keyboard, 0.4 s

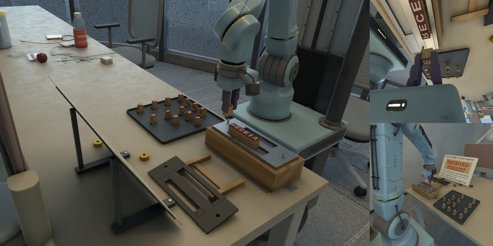R 123 333 686, 1 100 1, -81 1 -58, 17. Camera 1211, 2 49 87, 100 -5 0

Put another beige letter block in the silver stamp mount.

> d50 f1 s70 x8
